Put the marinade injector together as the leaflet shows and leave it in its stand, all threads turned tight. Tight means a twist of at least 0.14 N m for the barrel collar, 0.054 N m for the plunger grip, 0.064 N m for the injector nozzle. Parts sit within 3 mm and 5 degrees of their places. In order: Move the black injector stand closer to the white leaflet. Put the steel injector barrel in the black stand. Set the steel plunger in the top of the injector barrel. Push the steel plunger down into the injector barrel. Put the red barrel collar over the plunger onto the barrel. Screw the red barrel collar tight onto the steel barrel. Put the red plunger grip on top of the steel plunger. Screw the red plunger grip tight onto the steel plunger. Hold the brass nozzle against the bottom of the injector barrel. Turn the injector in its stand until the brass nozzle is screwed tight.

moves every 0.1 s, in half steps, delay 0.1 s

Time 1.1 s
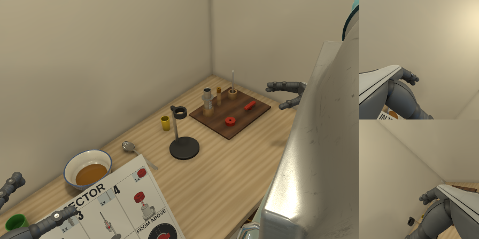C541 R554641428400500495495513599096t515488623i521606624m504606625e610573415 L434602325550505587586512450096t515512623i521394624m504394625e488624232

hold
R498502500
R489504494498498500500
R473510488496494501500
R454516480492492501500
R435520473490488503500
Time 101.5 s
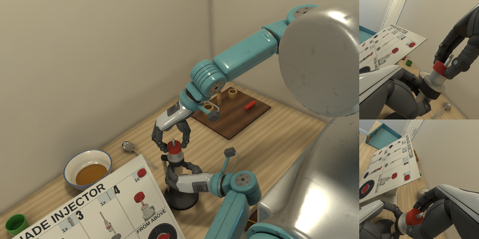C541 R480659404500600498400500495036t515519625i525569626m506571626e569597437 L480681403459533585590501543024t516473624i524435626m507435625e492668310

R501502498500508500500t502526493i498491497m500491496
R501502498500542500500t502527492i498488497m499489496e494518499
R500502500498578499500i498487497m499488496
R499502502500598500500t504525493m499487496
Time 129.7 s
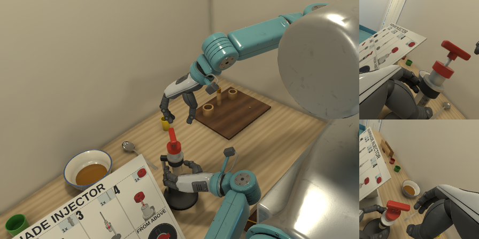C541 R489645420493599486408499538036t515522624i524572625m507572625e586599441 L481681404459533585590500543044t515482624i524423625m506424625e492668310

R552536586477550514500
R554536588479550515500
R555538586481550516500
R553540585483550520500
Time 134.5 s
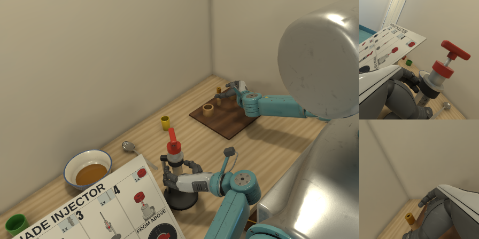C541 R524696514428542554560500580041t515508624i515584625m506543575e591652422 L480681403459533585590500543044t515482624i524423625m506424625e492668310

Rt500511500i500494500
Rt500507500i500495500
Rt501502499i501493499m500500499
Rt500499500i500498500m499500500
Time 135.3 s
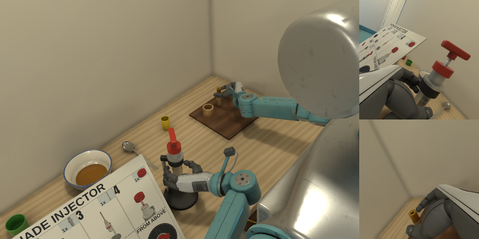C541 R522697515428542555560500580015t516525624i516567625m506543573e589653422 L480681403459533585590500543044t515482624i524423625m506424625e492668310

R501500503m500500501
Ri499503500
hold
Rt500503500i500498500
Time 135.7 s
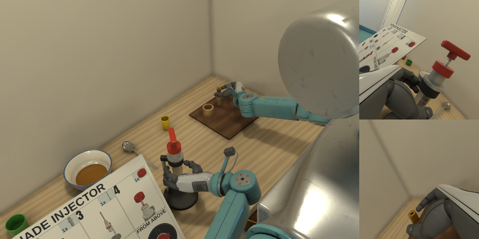C541 R523697516428542555560500580021t515522624i515572625m506543574e589652422 L480681403459533585590500543044t515482624i524423625m506424625e492668310

R499500497t500505500i500496500
Ri500496500
Rt500504500i500496500
R500498500t500504500i500496500
Ri500496500
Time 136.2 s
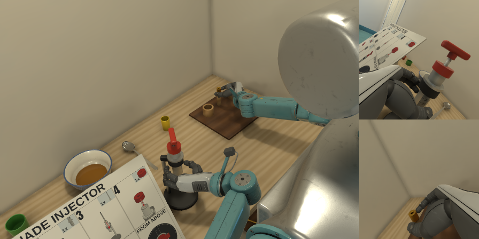C541 R522697515428542555560500580014t516527624i515568625m506543574e589653422 L480681403459533585590500543044t515482624i524423625m506424625e492668310

R500500500t500504500i500495500
Rt500504500i500495500
Ri500495500
Rt499504500i500495500
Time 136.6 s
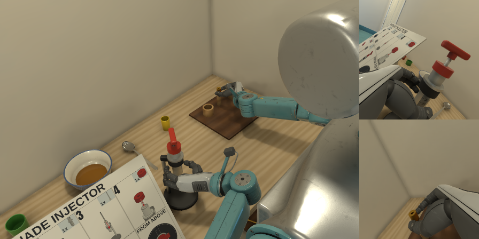C541 R522697515428542555560500580008t516531624i516563625m506543574e589653422 L480681403459533585590500543044t515482624i524423625m506424625e492668310

Rt499502499i500497499
Rt500507498i501493498m500500498
Rt501512496i502488495m500500497
Rt501514495i502487495
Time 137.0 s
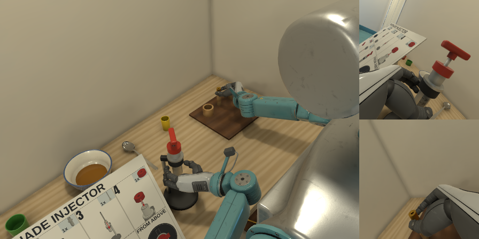C541 R522697515428542555560500580005t515532624i515561625m506543573e589653422 L480681403459533585590500543044t515482624i524423625m506424625e492669310

Rt501514496i502486496m500500497
Ri502487496m500500497
Rm500500497
R500496500m500500497e500506496 L502498497
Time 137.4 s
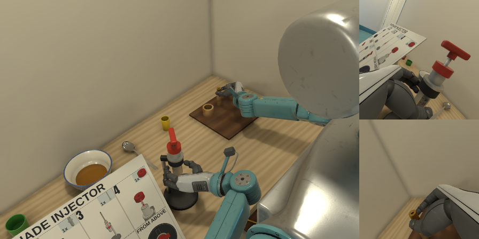C541 R522697515428542555560500580004t515533624i516560625m506544569e589653422 L480681403459533585590500543044t515482624i524423625m506424625e492668310

R500472500e513510494 L514492473502498501500
R498444499t502514496m500500497e525510494 L529484450507498504500
R501422498e531504500 L541480438523500512500
R501418491500498500500m500500497 L544472440539506517500e509518447
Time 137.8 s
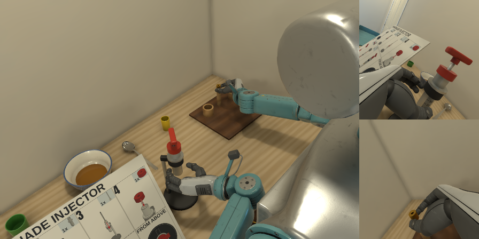C541 R522689515428542555560500580004t515533624i516560625m506544566e593654421 L485678397458528586590500544044t515482624i524423625m506424625e492671304

R494430461500488500500 L524444458537524513500e476510433
R487446426502478501500 L500412474526544507500e426490430
R481468401500474500500m500501498 L484394481523554505500e393468434
R478484395500474500500 L484392483521556504500e387452439
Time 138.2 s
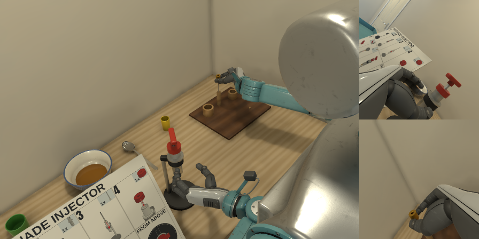C541 R521675505423542547552500585004t515533624i516560625m506544564e606654420 L489664389477504597597498523044t515482624i524423625m506424625e480669290

R477496392500474500500 L485392491521554504500
R478502392500474500500 L485392498521552501500
R476504394502474501500 L482392506520552498500
R475508395502472501500e532504482 L481396512520550498500
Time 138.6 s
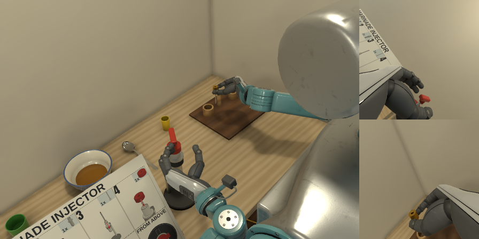C541 R516674481416543532536500593005t515533624i516560625m506545562e615656415 L487640387516489598599499484044t515482624i524423625m506424625e459656281

R475510395500472500500e527502486 L482414517515554498500
R475512395499474502500e521506485 L485438524511562497500
R474514394499474502500 L483466527504566500500
R472516398500474500500 L484486530498566503500
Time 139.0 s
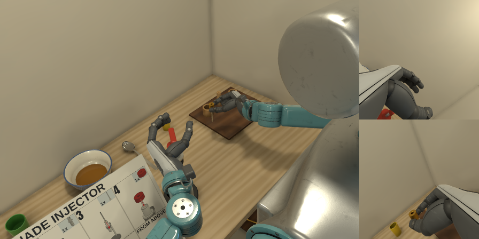C541 R510676458411542516517499598005t515533624i516560625m506545562e620658412 L485624391554479582583501445044t515482624i524423625m506424625e447640276

R472520398500474500500 L486496531495564504500
R471522399500474500500e500514481 L487500532491562506500
R468524400500474500500e494514482 L489506526481546519500e490486543
R466526403500474500500e488516481 L492506521473528533500e457418535
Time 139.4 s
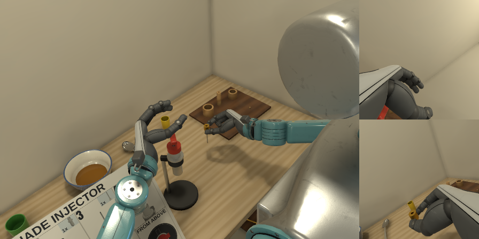C541 R505680439409542501501499600005t515533624i516560625m506545562e620660408 L484622395583483554555501416044t515482624i524423625m506424625e448642279

R468528412498476499500 L493508515469508539500e445378517
R469528424500478500500 L495510509469494539500e453368508
R467530435499480502500 L497508505471488539500e467374508
R465536443500482500500 L497506505473488540500e481402512
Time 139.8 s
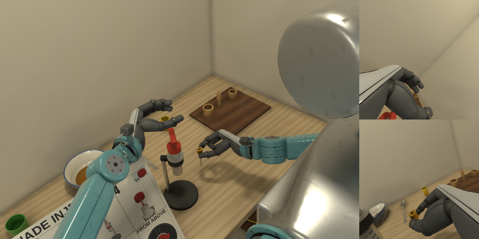C541 R497686418411542484482499598005t515533624i516560625m506545562e616665403 L483626398587520546548494412044t515482624i524423625m506424625e437615285

R462540451500482500500 L496506507473488540500
R459534460500486500500 L496508510471486543500
R457520471498490499500 L498508511468484548500
R456510480 L499508513466484552500
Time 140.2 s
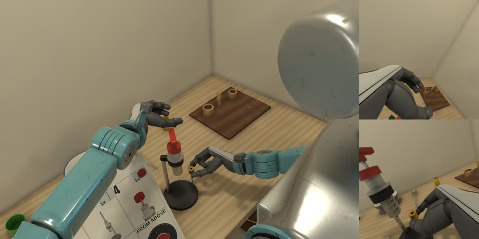C541 R489694407413542474471499596005t515533624i516560625m506545562e608668400 L481629400571554546558493419044t515482624i524423625m506424625e437604291

R459504486 L502510513463484552500e514434572
R470500491 L502514513461482551500e524430583
L500514512462480550500e534430589
R497500501 L504516509462472542500
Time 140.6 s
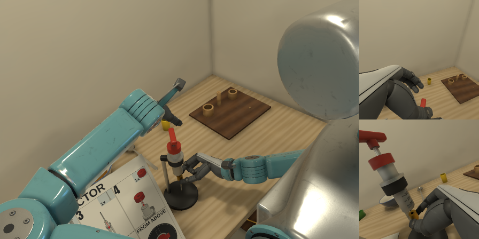C541 R481694405414542473470500595005t515533624i516560625m506545562e602670398 L480632402540585534570496428044t515482624i524423625m506424625e441590307

L503516507464458532500
L504518505468448520500
L502518504472444515500
L503516502472442511500e569476578
